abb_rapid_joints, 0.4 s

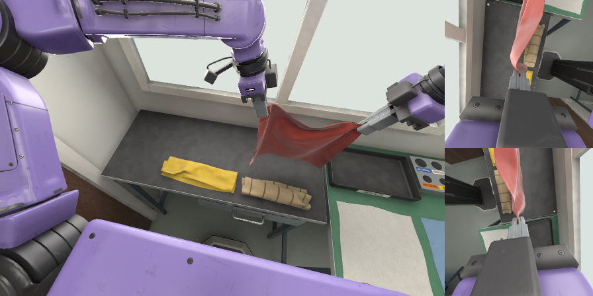R joints 140 67 54 108 -22 -101 -22, 454 -261 1133, 0 34 -94, 100 -1 0, 2. L joints 131 24 66 99 -23 -75 -9, 457 -16 1133, 1 -34 -94, -100 1 -1, 2. Torso joints 776. Base. Head 12 58. Camera 118 14 1477, 52 11 -85, 21 -98 0
T_ROB_R: MoveAbsJ [140.5,67.2,54.5,108.1,-22.3,-101.4,-21.8], vmax, fine, tool0;
T_ROB_R: g_MoveTo 1.9;
T_ROB_L: MoveAbsJ [131.4,24.4,65.5,98.8,-23.3,-74.9,-9.3], vmax, fine, tool0;
T_ROB_L: g_MoveTo 1.9;
Set_torso [775.9];
Set_base [0.0,0.0,0.0];
Set_head [12.1,58.1];

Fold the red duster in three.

T_ROB_R: MoveAbsJ [138.9,71.5,52.6,113.5,-28.1,-97.4,-22.8], vmax, fine, tool0;
T_ROB_R: g_MoveTo 0.0;
T_ROB_L: MoveAbsJ [130.2,27.2,62.9,105.0,-28.1,-69.2,-10.0], vmax, fine, tool0;
T_ROB_L: g_MoveTo 0.0;
